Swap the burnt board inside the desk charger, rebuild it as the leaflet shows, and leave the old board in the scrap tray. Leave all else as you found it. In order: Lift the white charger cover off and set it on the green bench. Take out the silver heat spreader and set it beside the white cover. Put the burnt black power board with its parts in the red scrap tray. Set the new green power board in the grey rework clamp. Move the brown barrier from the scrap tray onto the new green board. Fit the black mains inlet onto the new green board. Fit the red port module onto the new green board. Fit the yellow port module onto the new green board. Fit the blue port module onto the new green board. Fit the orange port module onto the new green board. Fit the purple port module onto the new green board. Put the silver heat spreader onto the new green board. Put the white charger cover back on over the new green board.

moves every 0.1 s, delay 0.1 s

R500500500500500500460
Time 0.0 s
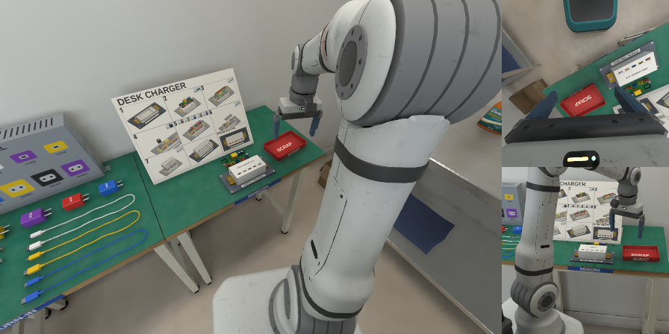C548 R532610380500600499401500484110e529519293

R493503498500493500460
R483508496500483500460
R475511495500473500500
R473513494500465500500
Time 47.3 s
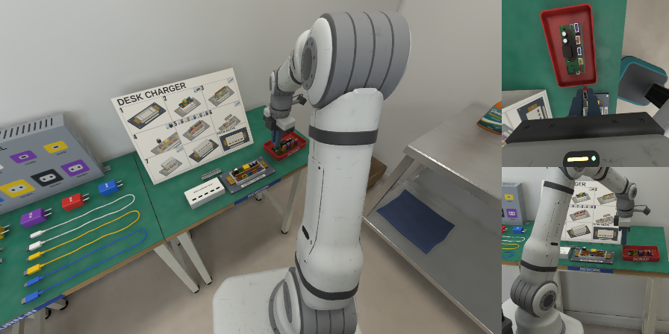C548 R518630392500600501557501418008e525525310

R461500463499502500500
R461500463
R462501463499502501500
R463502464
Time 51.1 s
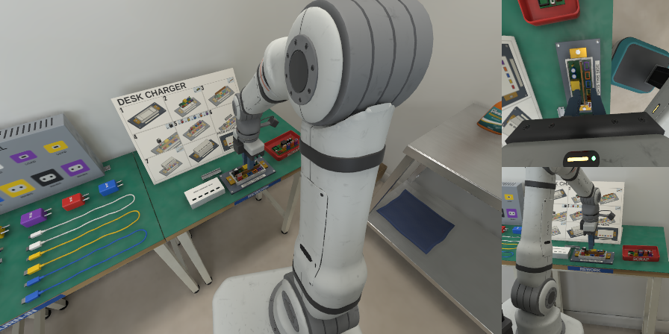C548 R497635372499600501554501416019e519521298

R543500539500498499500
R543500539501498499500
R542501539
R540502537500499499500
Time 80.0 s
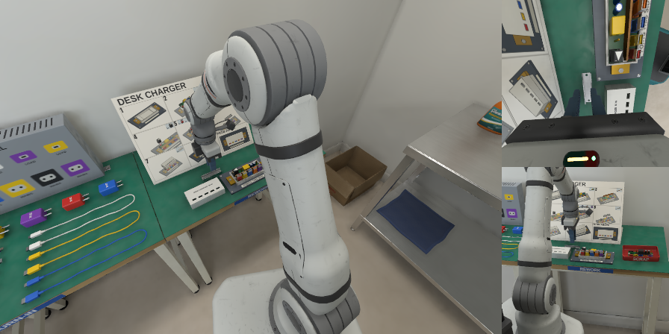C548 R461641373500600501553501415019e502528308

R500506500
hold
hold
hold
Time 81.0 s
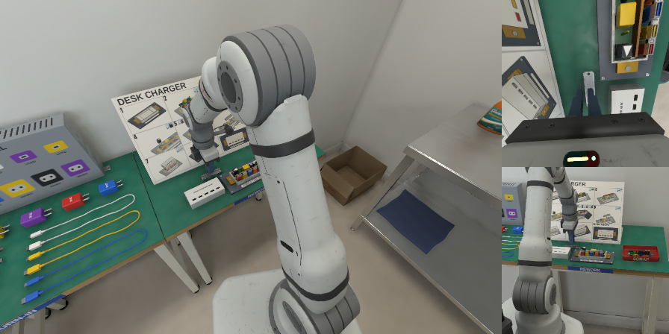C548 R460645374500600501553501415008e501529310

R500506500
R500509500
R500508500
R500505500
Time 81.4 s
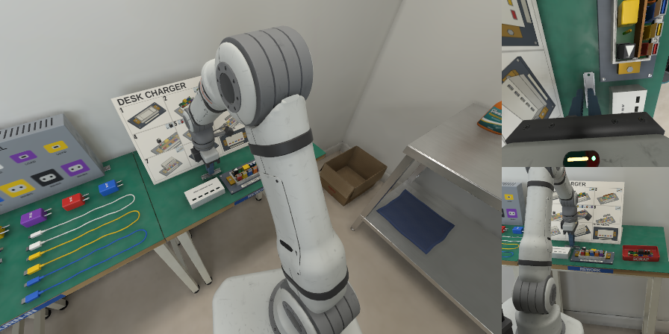C548 R460647374500600501553501415008e500530311

R501503500
hold
R500500500
hold
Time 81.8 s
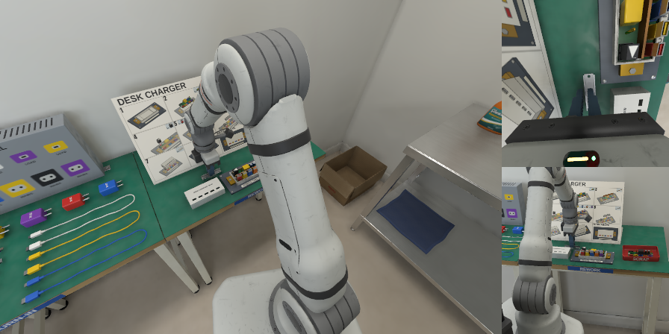C548 R460648374500600501553501415008e500530312

R500499500500500500492
hold
R500500500
hold
R500496500
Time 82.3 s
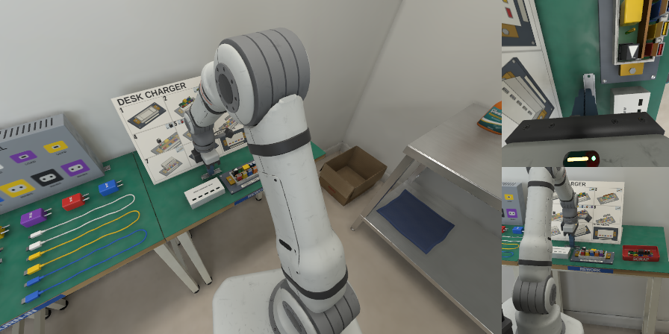C548 R460648374500600501553501415001e499530312

R500489499
R504478500
R511467501
R523467503
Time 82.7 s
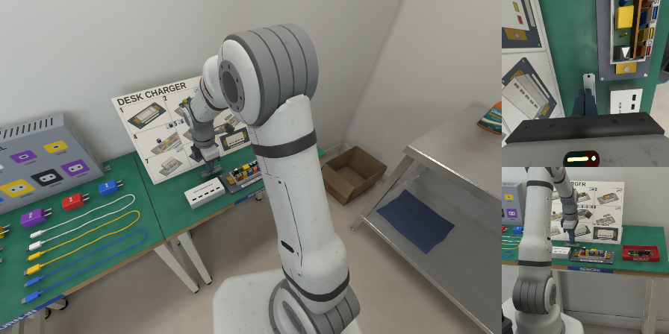C548 R461642374500600501553501415001e501529310

R536476505
R546488507
R551495508
R549499508
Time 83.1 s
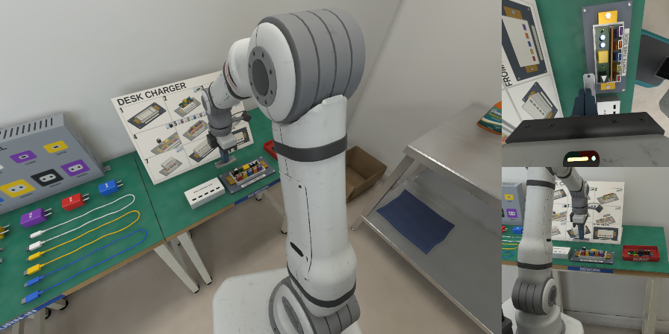C548 R477633376499600501553501415001e510524304

R545502508
R534507506
R519511503
R507510501
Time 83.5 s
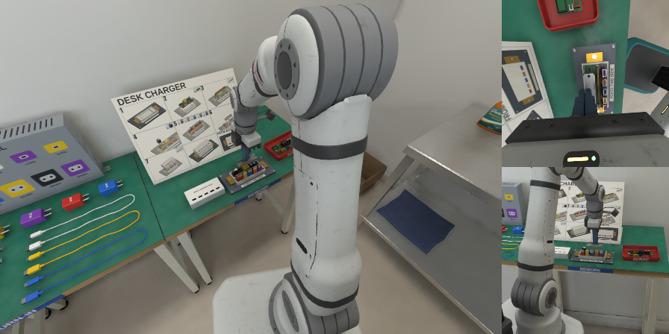C548 R493635379499600501553501415001e516523304

R502506500
hold
R500501500
hold
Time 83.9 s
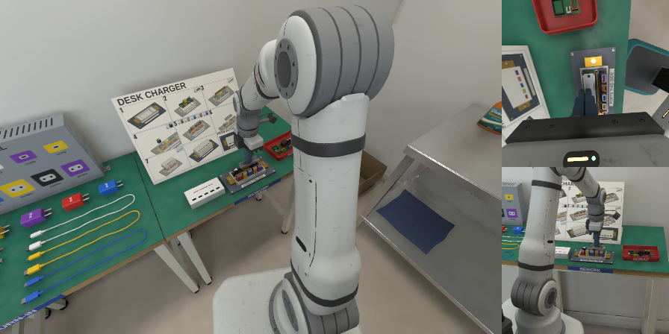C548 R494637379499600501553501415001e517524305

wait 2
R499501500
R499503500
R499504500
R500504500
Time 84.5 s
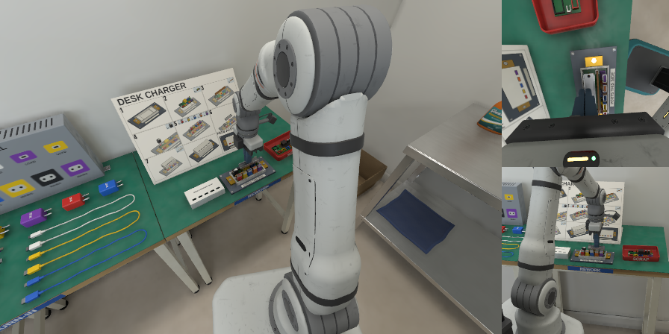C548 R494638379500600501553501415001e516524306

R500505499
R500505500
hold
hold
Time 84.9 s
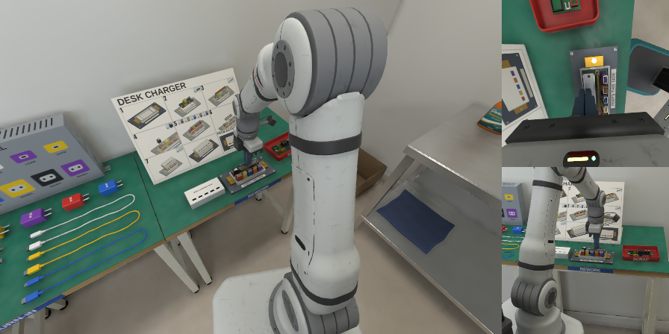C548 R494640379500600501553501415001e516524307

R500501500500500500510
R500501500500500500509
hold
hold
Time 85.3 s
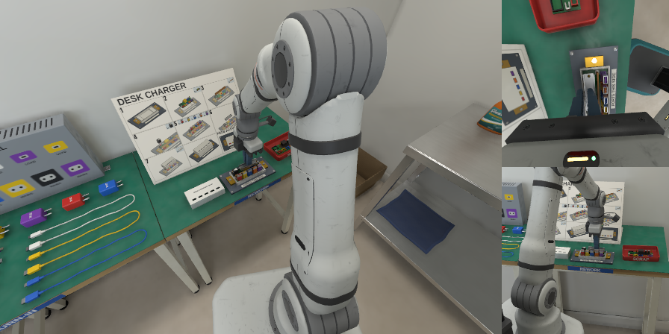C548 R494640379500600501553501415009e516524307

R500496500
R500490500
R500488499
R500491499
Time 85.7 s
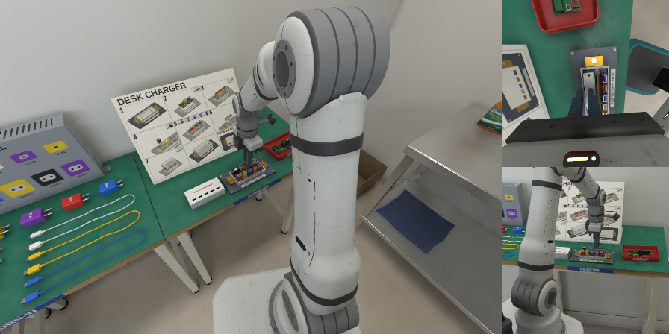C548 R494638379500600501553501415009e516524306

R500495500
hold
hold
hold
R491500493500500500540
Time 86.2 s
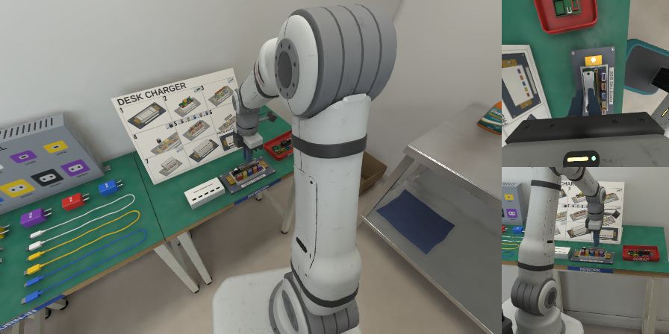C548 R494636379500600501553501415009e517523305

R481499484500500500540
R471499475500500500540
R465499470500500500540
R461500468500500500540
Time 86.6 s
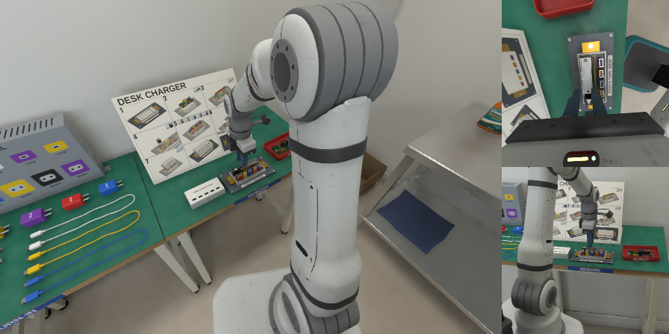C548 R487636373500600501553501415026e515522301

R460500467500500500534
R460500467500499501500
R461500468
R466504472
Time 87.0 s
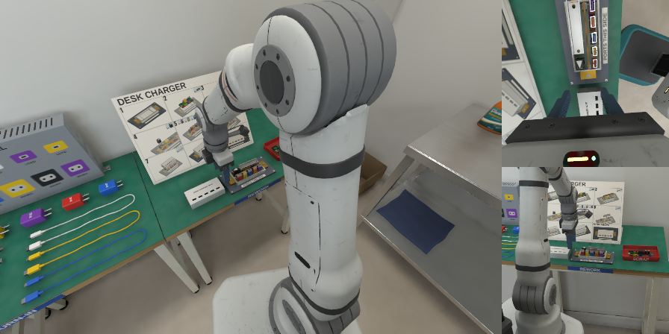C548 R470636359500600502553501415062e511521295

R473507478
R484509487
R493509494
R498506499
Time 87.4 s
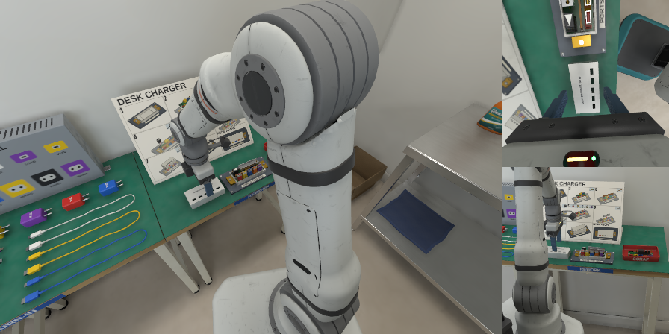C548 R459638350500600502554502416069e507521293

R500503500
hold
R500500500
hold
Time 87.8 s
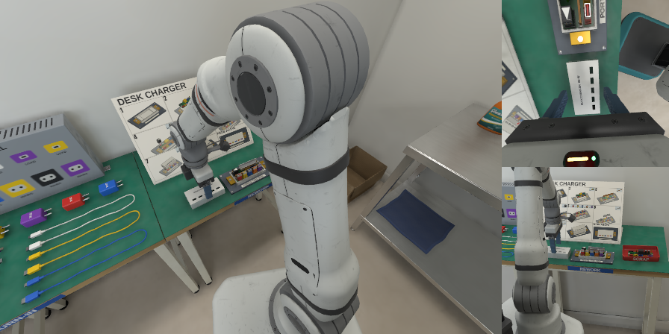C548 R459640350499600501554501416069e506522294

hold
R500504500
R499509501
R499515501
R500517500
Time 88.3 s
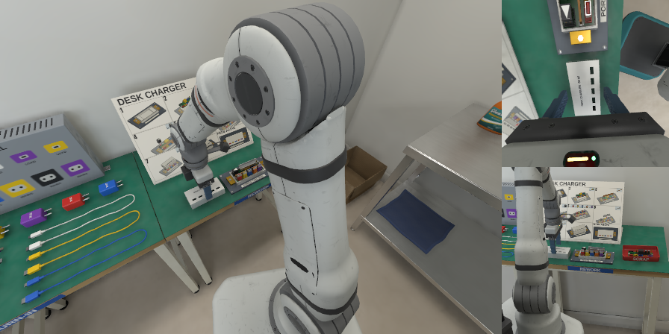C548 R458642350499600501554502416069e505522295

R500514500
R500509500
R500504500
hold
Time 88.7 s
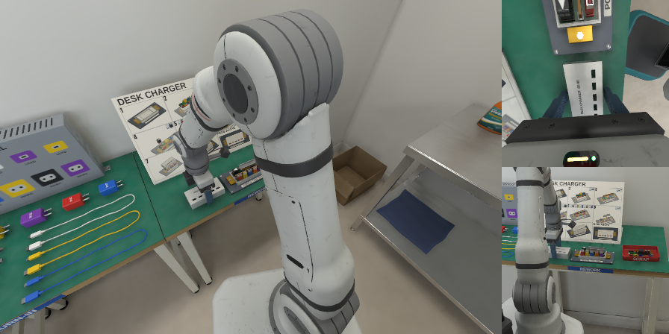C548 R458648350499600501554501416069e502524298

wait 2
R500500500500500500460
R500500500500500500460
R500500500500500500460
hold
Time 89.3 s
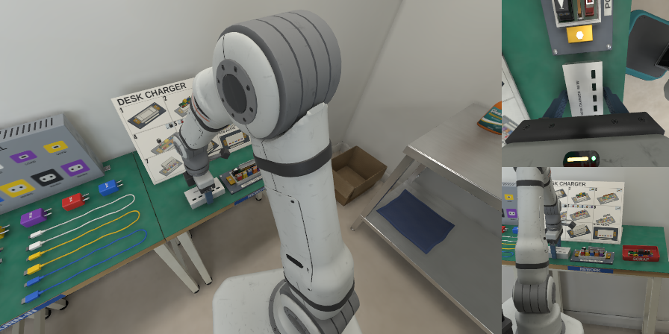C548 R458648350499600501554501416064e502524298

R500500500500500500460
R500500500500500500490
R500498500500500500490
R500492500500500500490
R500483500
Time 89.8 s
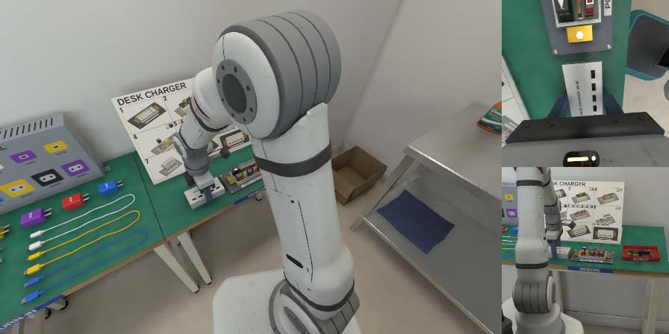C548 R458648350499600501554501416057e502524298

R502470500
R506461502
R516462509
R526471516
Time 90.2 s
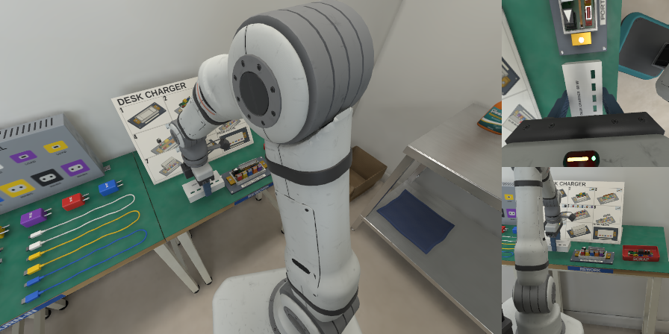C548 R459637350499600501554502416057e508521292

R536484522
R541493526
R543498528
R542500528
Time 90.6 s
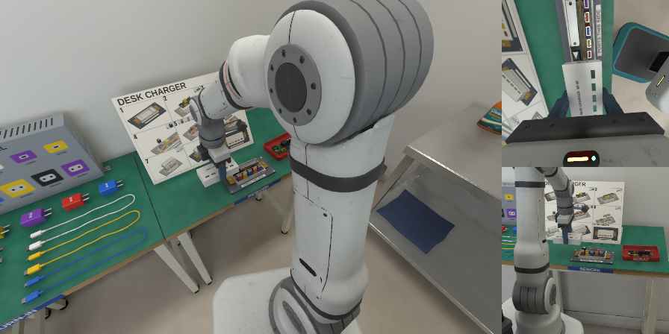C548 R473628359499600501554502416057e514519290

R540500525
R536500522
R526500517
R516500511
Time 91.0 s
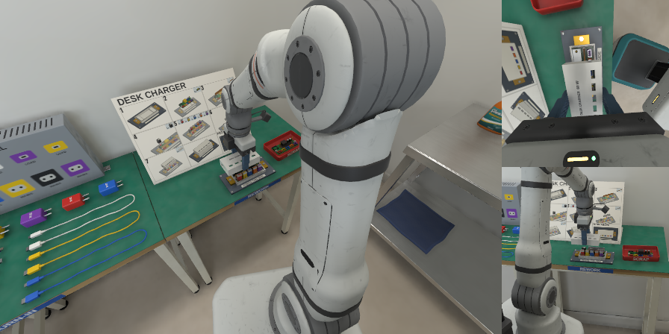C548 R490628369499600501554502416057e518520294

R507501505500500499500
hold
R500501500
hold
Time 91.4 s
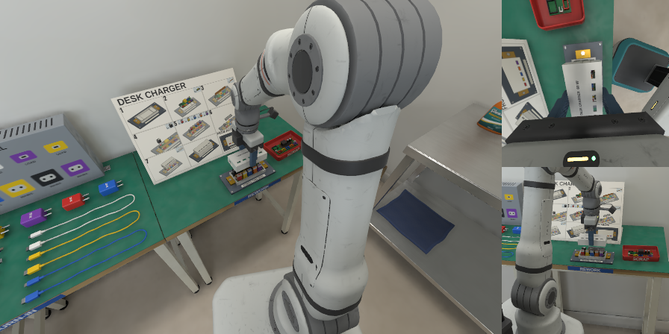C548 R494629372499600501554501416057e519520296

hold
hold
R500506499
R500513499
R500519500
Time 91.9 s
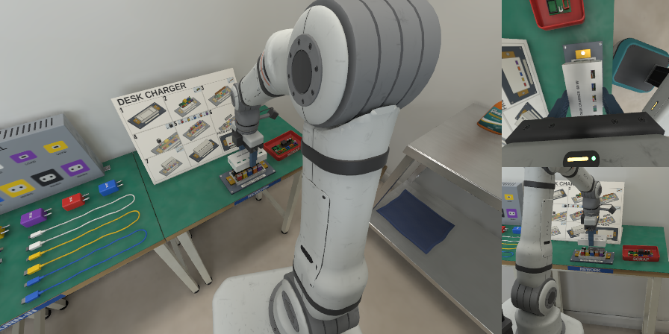C548 R494630372500600501554501416057e519520297

R500520501
R500519500
R500516500
R500512500
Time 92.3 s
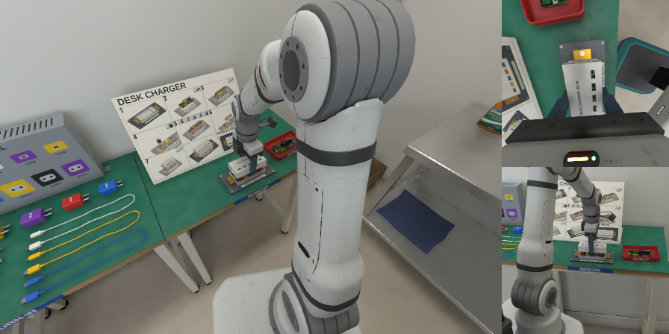C548 R494638372500600501554501416057e517522301

R500509501
R500506500
R500504500
hold
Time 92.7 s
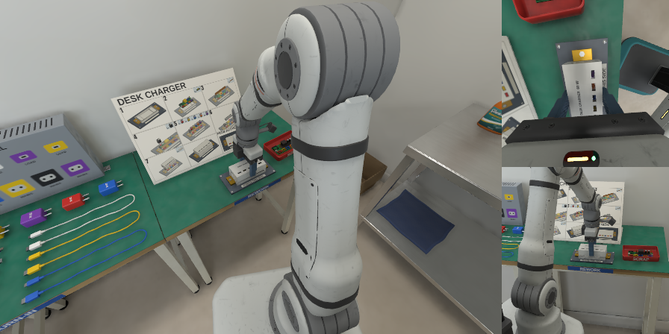C548 R494642372500600501554501416057e516523303

R500501500
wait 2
R500504500
R500508500
R500511500
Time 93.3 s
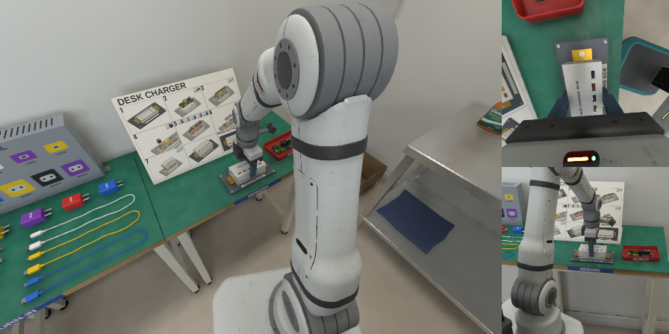C548 R494643372499600501554502416057e516523304

R500514500
R500514501
hold
R500509501
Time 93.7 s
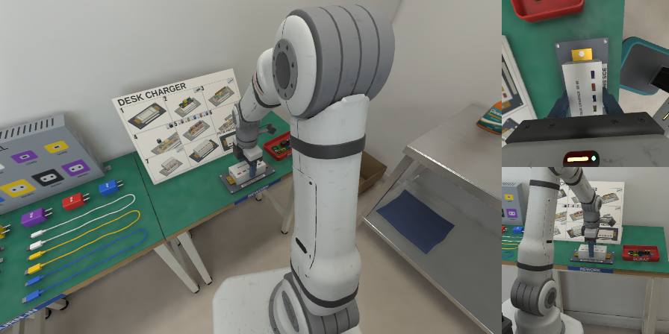C548 R494643373499600501554501416057e516523305

R500505500
R500501500
R500499500
hold
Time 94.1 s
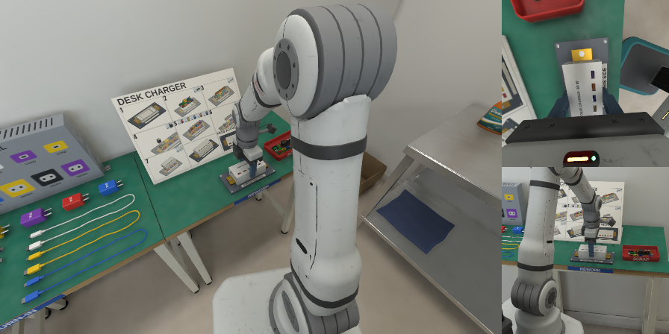C548 R494643372499600501554501416057e516523304

hold
R500499500500500500512
hold
hold
R500499500
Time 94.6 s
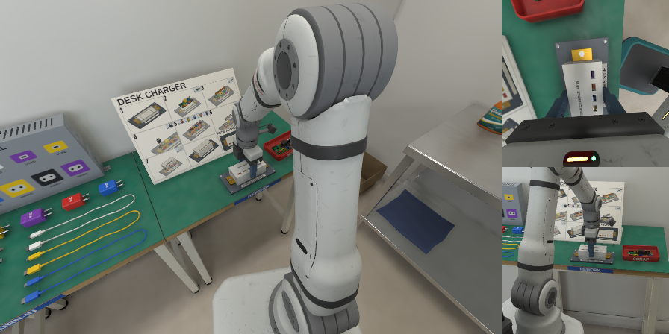C548 R494643372499600501554501416067e516523304

R500498500
R500493500
R500485500
R500475500
